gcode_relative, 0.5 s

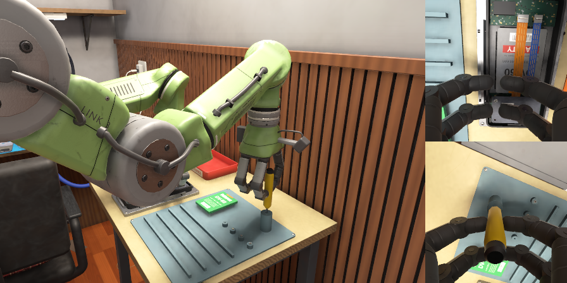R 554 -110 905, 0 0 -100, -96 -27 0, 11, tips 19 -14 130, 18 13 131, -18 6 130, -18 -6 130. L 480 121 854, -7 1 -100, 13 99 0, 6, tips 18 11 131, 18 -11 130, -18 -11 130, -18 11 130. Base. Camera 116 -478 1218, 61 72 -34, 76 -65 0

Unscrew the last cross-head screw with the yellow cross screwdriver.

T1 G91 G1 X0.8 Y-0.2 Z40.6 A0.0 B0.0 C0.0 S0.0
T2 G91 G1 X0.0 Y0.0 Z0.0 A0.0 B0.0 C0.0 S6.5
